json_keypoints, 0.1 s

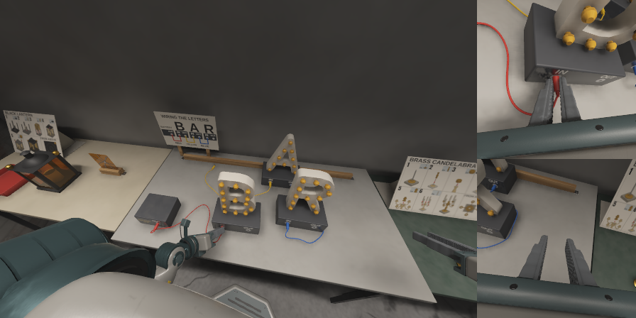R 509 -446 260, 67 22 -70, 33 -95 2, 33. L 357 210 49, 70 -26 -66, 21 -82 54, 11. Base. Camera 126 27 782, 66 26 -70, 37 -93 0
{"right": {"points": [428.3, -472.8, 344.1, 500.5, -421.1, 259.1, 517.9, -471.5, 260.0]}, "left": {"points": [272.6, 240.1, 128.6, 360.2, 196.7, 57.2, 353.5, 222.3, 40.3]}, "base": [0.0, 0.0, 0.000]}

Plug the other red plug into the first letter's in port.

{"right": {"points": [428.5, -472.5, 344.3, 500.7, -420.9, 259.2, 518.1, -471.2, 260.1]}, "left": {"points": [273.6, 240.2, 128.3, 362.6, 191.6, 60.4, 353.1, 228.2, 36.4]}, "base": [0.3, 0.0, 0.000]}
